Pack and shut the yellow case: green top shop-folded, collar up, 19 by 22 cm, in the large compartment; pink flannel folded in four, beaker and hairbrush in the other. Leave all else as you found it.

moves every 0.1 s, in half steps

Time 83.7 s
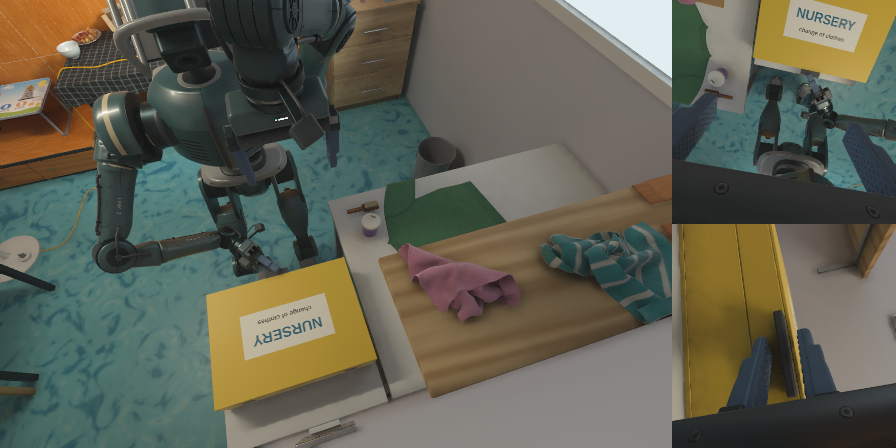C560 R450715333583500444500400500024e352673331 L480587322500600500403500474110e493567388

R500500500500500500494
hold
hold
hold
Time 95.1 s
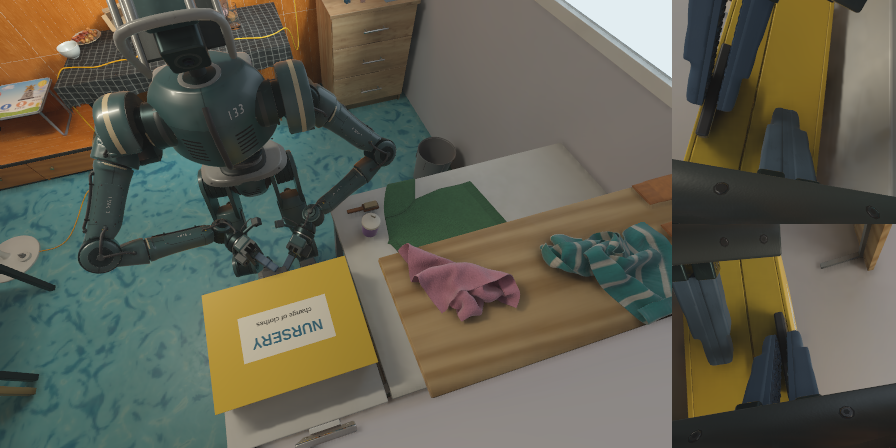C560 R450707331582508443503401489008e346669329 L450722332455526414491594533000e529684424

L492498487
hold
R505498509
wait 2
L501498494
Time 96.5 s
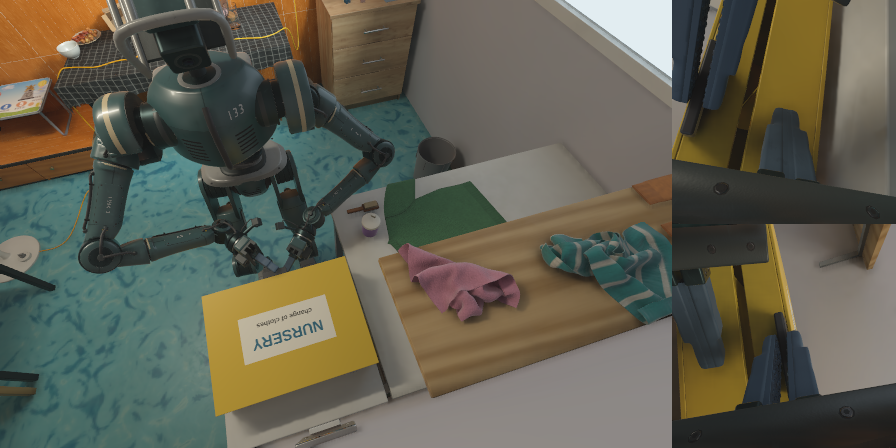C560 R451706331582508443502401490008e347669329 L450725331454526415491594534000e528685425

L503504491
L503504491
L503506491
L507512491e495502497
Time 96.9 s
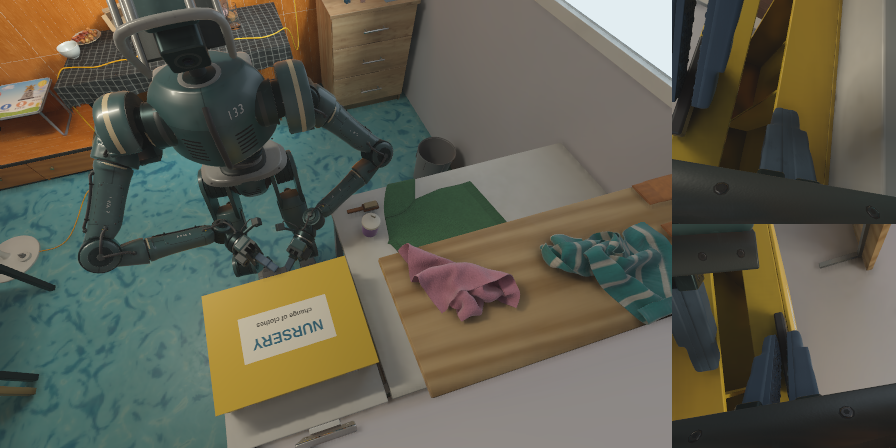C560 R451706331582508443503401490008e347669329 L449726331454526415491594533000e527687425

L505514491
L505512491
L505512491
hold
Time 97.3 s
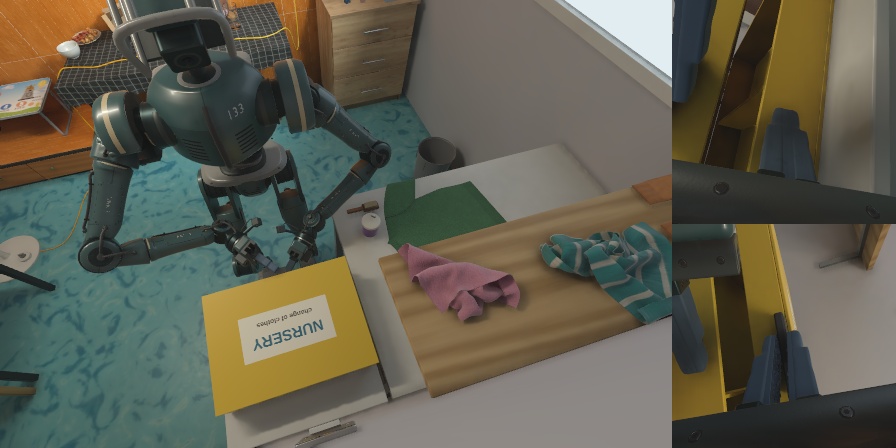C560 R451706331582508443503401490008e347669329 L449730331454526415491594533000e526688426

hold
hold
L504498501
L504496512
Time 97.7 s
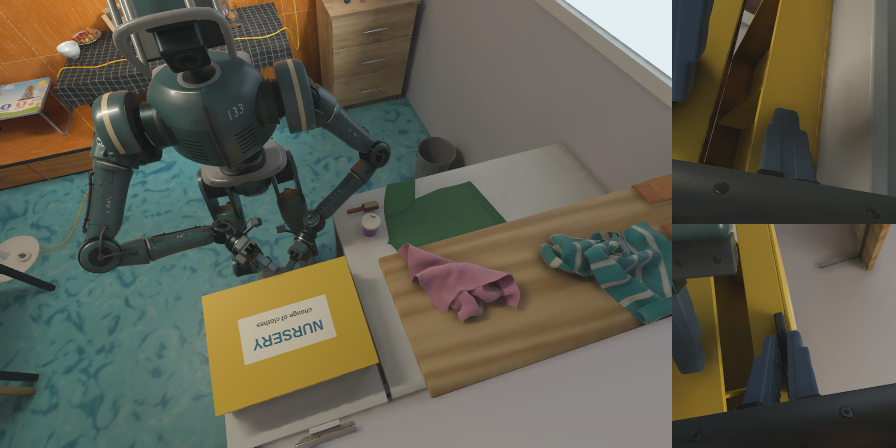C560 R451706331582508443503401490007e347669329 L450730331455526415491594533000e526688426

L504496516
L502494516
L504488512
L503480508
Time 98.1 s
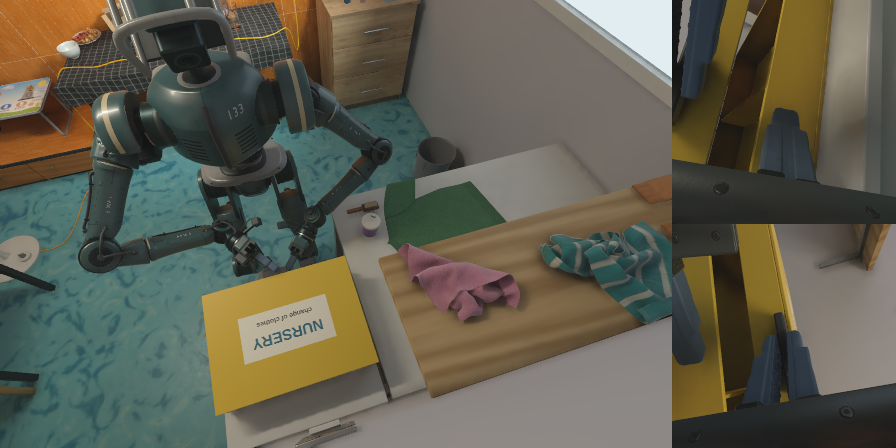C560 R451706331582508443503401490008e347669329 L450727334455526414491594533000e527686428

L505470505
L507466505
L507468503
R499500504500498500497 L504476501
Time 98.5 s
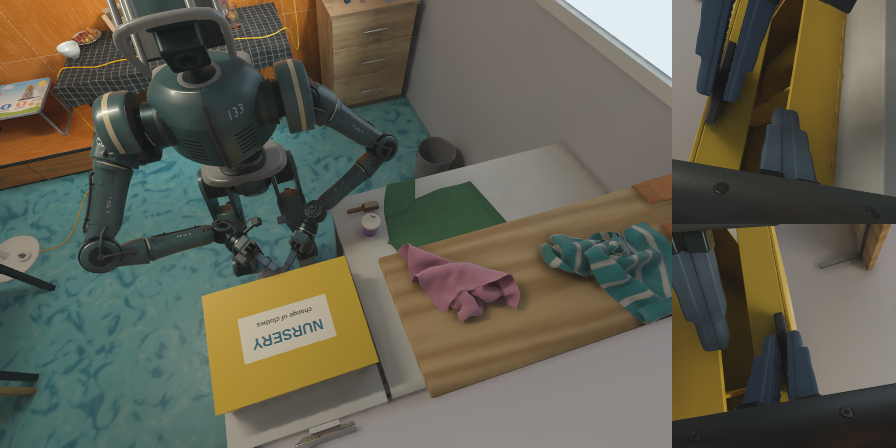C560 R451706331582508443503401490008e347669329 L452721335455525414491594533000e531682428

L502488498
R500500502500498502510 L501496492
R500498500 L502498486
R500496498500498500504 L503500481
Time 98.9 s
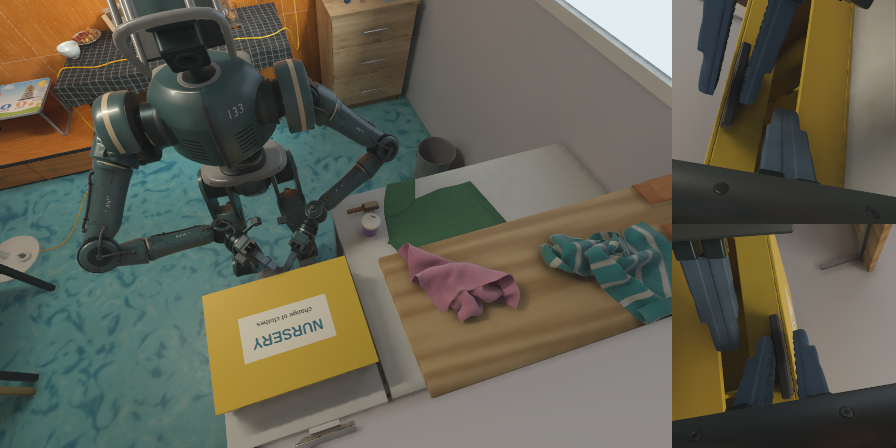C560 R451706332582509444503401489018e346669329 L452720333455525414491594533000e532681426

R501496496500500500500 L504500475
R501496494 L504500473
L502500484
hold
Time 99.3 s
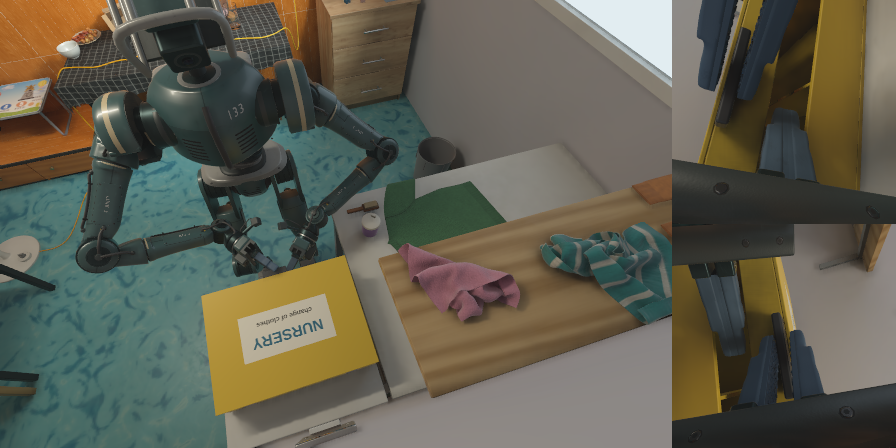C560 R451705331582509444503401489012e346668329 L453720328455525414491594533000e531682423

R500500500502500500500
hold
hold
hold
R502488498504500501500
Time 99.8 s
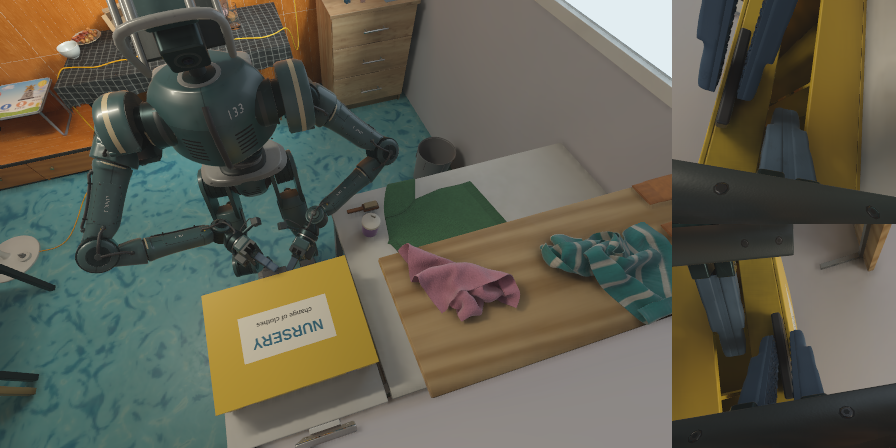C560 R451705331582509444503401488012e346668329 L453720328455525414491594533000e531682423

R501476494509500503500
R503468491511500504500
R502466490513500504500
R504462485515500504500e495460482
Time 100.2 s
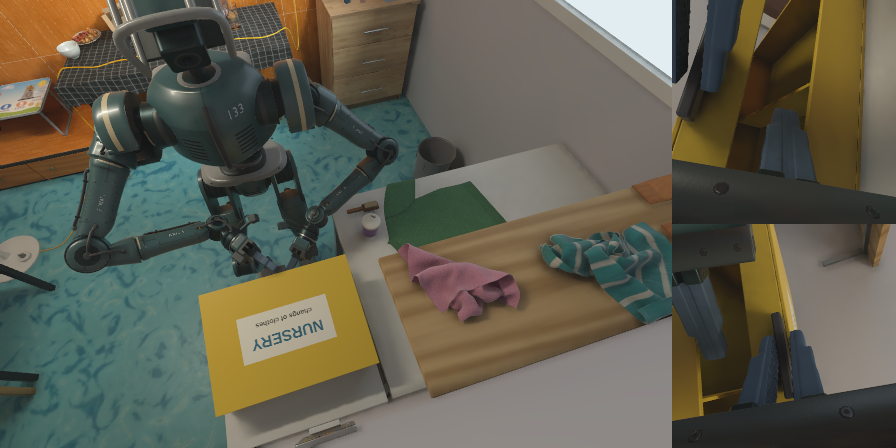C560 R451699329582516445506402480012e344663327 L453720329455525414491594533000e531682423

R506458483515500504500e497454482
R505454481517500504500e496452484
R505454481517500504500e496450486
R505458479515500504500
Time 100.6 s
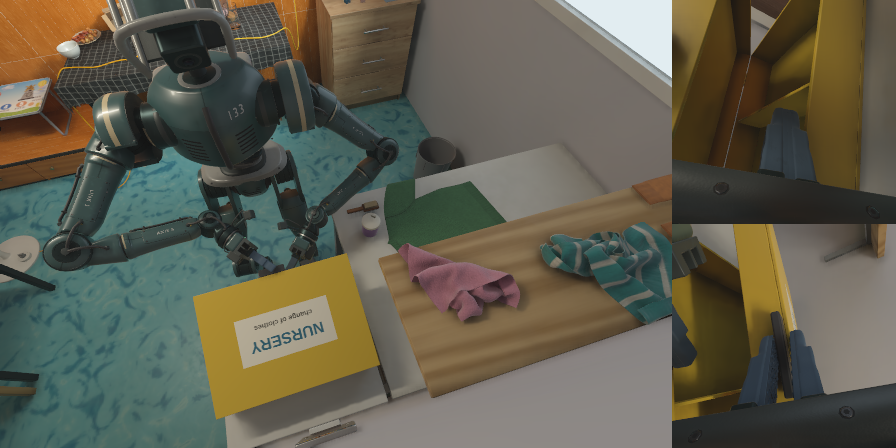C560 R452690326581525448509406468012e343652323 L453720329455525414491594533000e531682423

R505462479515500504500
R507464479515502504500
R507466479515500504500
R507466479515500504500
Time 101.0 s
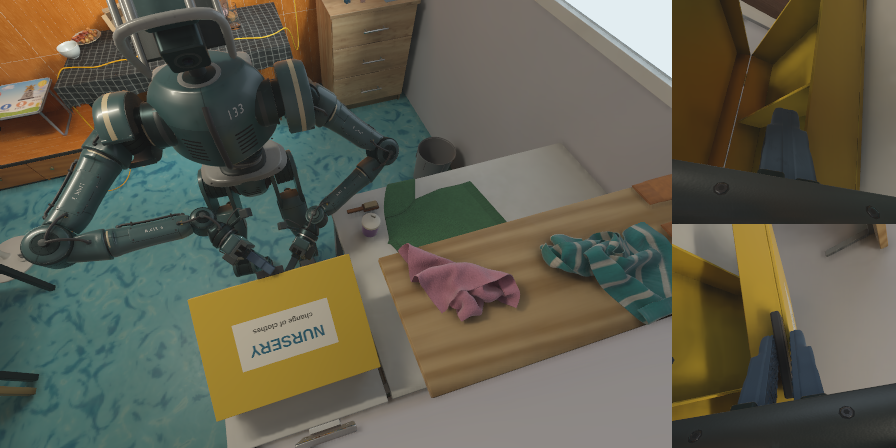C560 R454682321581534451512410458012e342642321 L453720329455525414491594533000e531682423

R505466477515500504500
R507468477513500504500
R506468475511500504500
R506468475510500502500
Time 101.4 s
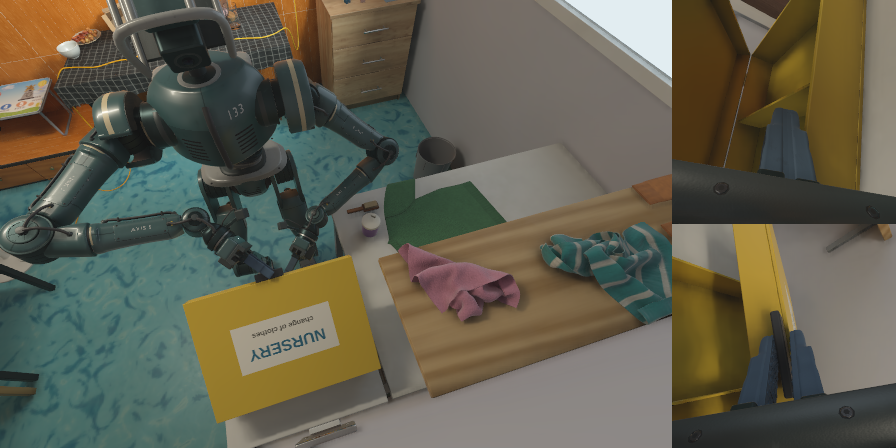C560 R455674316579541455515415449012e342632321 L453720329455525414491594533000e531682423

R506468473510502502500e502450502
R506470473512500502500
R508470473512500502500
R506472473510500502500
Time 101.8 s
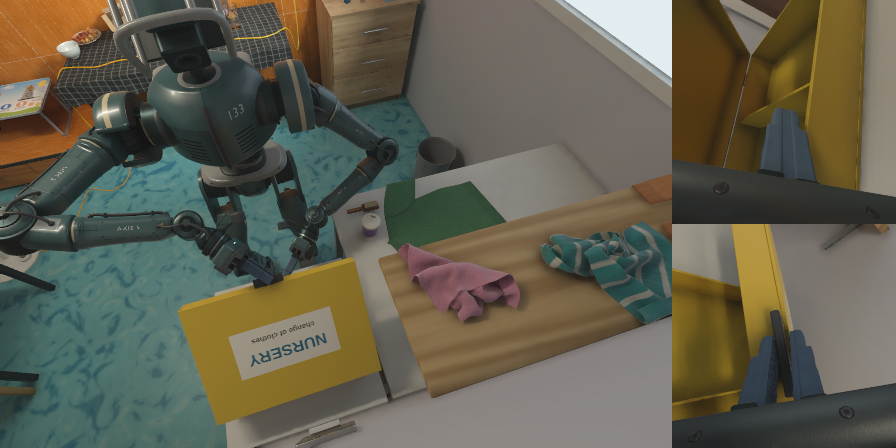C560 R457668310578547459516421441012e342621321 L453720329455525414491594533000e531682423

R506474473509500503500
R508474471509500503500
R508474471509500503500
R508474471507500503500
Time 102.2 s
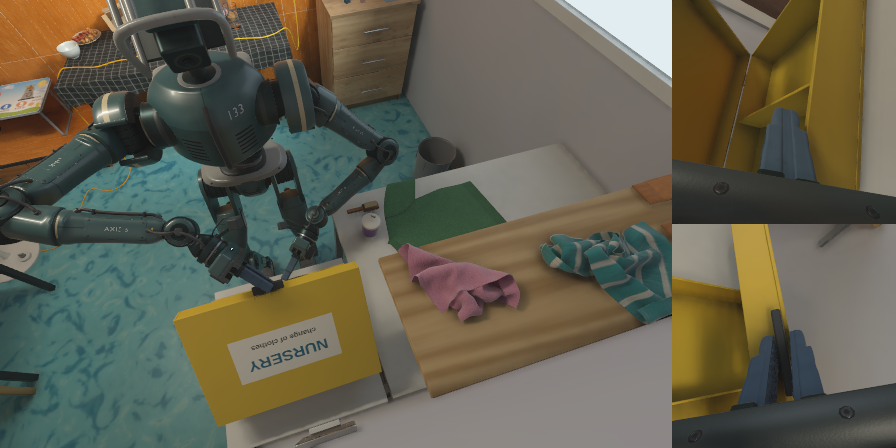C560 R458662304577551463518426436012e344612323 L453720329455525414491594533000e531682423

R507474469507500503500
R509476468509500503500
R509478468509500503500
R509480466507500503500
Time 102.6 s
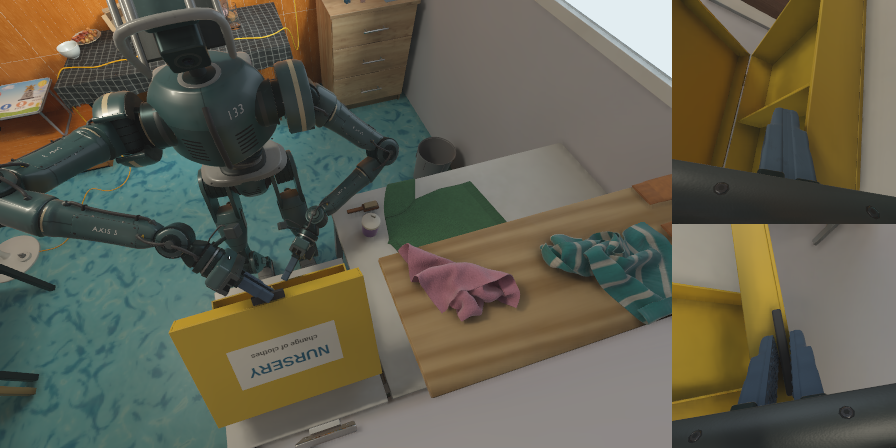C560 R460657297576555466520430431012e348601326 L453720329455525414491594533000e531682423

R509480464506502501500e526460514
R507480465506502501500e519480507
R507482467506500501500e510500499
R505488481504500501500
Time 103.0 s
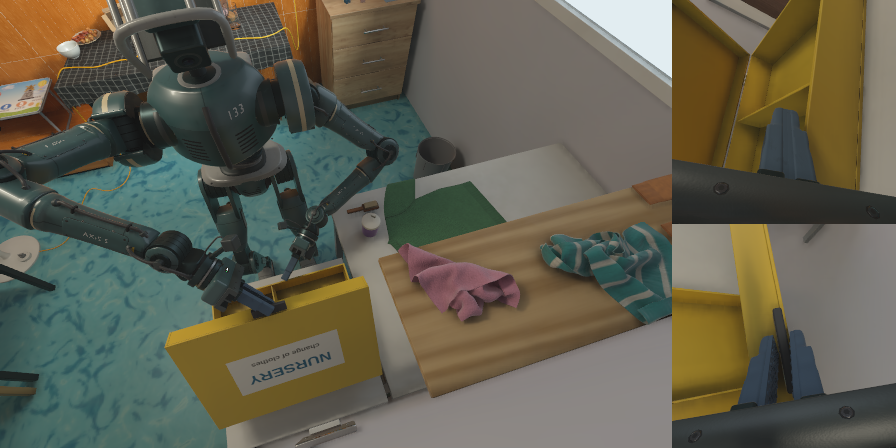C560 R462652290576557468520434428012e353596327 L453720329455525414491594533000e531682423

hold
R500500500
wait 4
R500502500
hold
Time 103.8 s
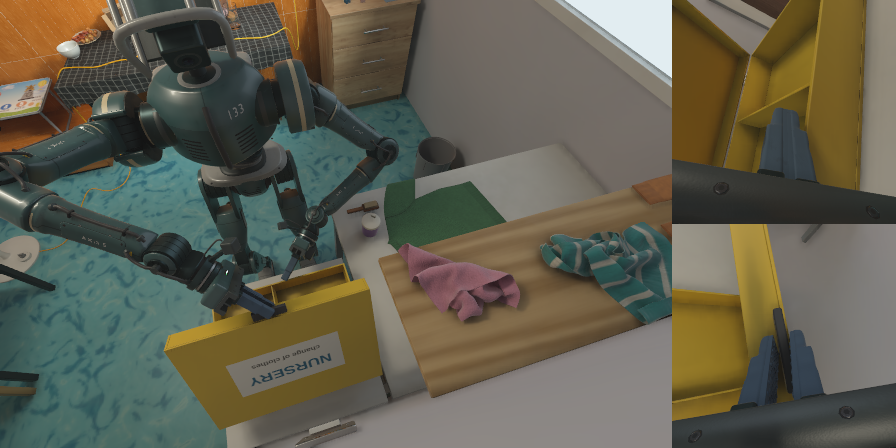C560 R463652289575558469520434428012e353597327 L453720329455525414491594533000e531682423

R500502500
hold
hold
R504494483504500501500
R509486466506500501500
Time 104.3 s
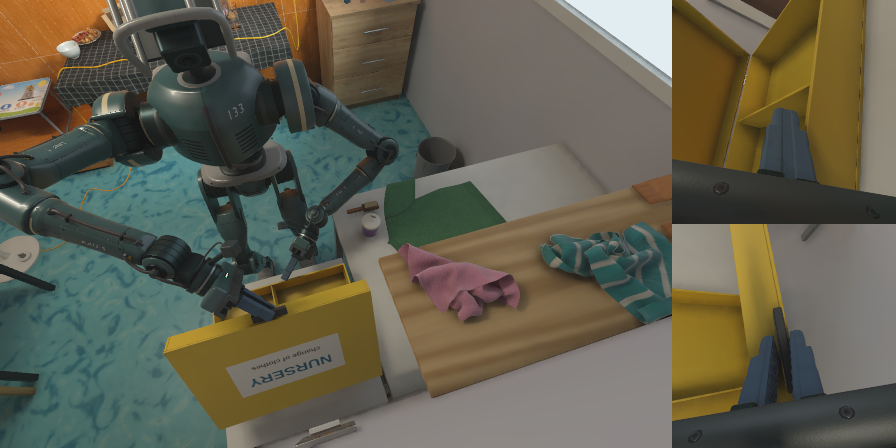C560 R463651287575559470521436426012e353598326 L453719329455525414491594533000e531682423

R510484460506500501500
R509486462507500503500
R509488464509500503500
R509488464508500501500
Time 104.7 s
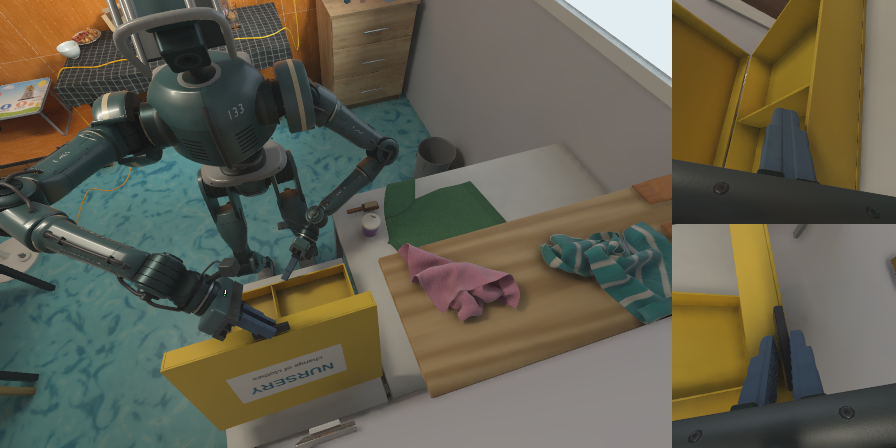C560 R466648278574562474522441422012e355606323 L453720329455525414491594533000e531682423

R509490466506502501500
R507492467504502501500
R507494469504500501500
R507494469504500501500
